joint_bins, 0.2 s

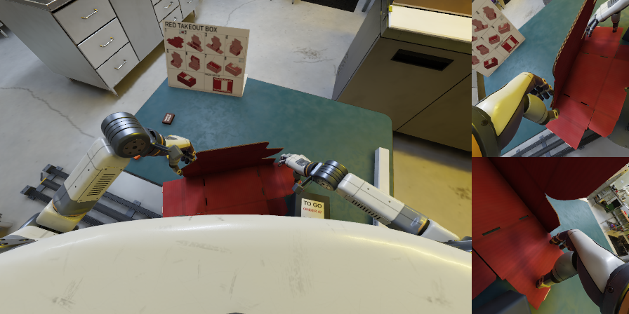R joints -1 51 -38 113 26 -41 19, 402 -218 766, 2 0 -100, 87 50 2, 92, tips 14 -6 125, 21 98 126, 4 105 125, -12 99 122, -28 99 105. L joints 11 40 -24 138 45 -97 29, 351 161 945, -29 -2 -96, -87 43 25, 32, tips 15 -23 124, 21 -71 126, 4 -69 125, -12 -71 122, -28 -72 109. Torso joints 764. Base. Head 0 62. Camera 111 1 1457, 47 0 -88, 0 -100 0

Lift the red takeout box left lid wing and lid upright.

128 128 128 128 128 128 128 165 127 142 128 127 121 129 128 122 128 128 128 128 128 128 128 128 128 128 128 128 128 128 85 128 128 128 128 128 128 128 128 128 128 128 128 128 128 128 128 128 128 128 128 128
